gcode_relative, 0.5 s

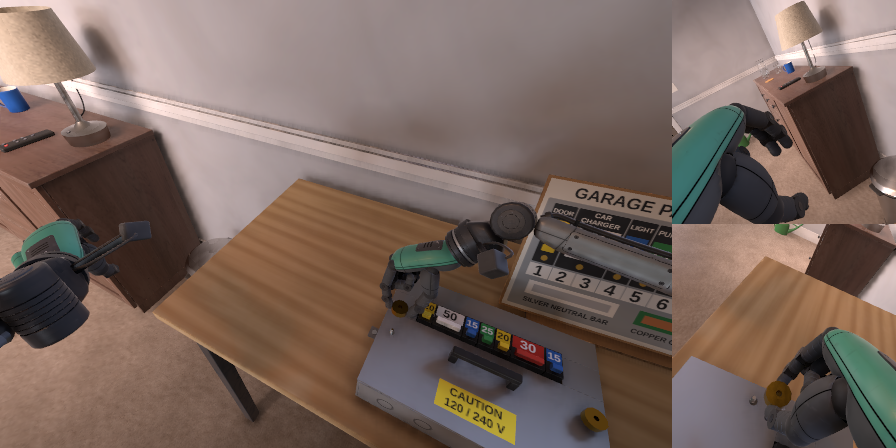R 394 -133 117, -26 17 -95, 51 86 1, 12, tips 15 27 124, 15 63 125, 7 45 63, -10 43 55, -22 42 51. L 467 359 196, 52 17 -84, -57 -66 -48, 48, tips 15 -15 124, 24 -78 125, 6 -78 125, -10 -40 66, -21 -39 60. Base. Camera 122 -5 553, 74 -5 -67, -6 -100 0

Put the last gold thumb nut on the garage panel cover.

T1 G91 G1 X-12.9 Y7.8 Z-9.5 A0.4 B-0.6 C0.1 S0.0
T2 G91 G1 X0.0 Y0.0 Z0.0 A0.0 B0.0 C0.0 S48.0
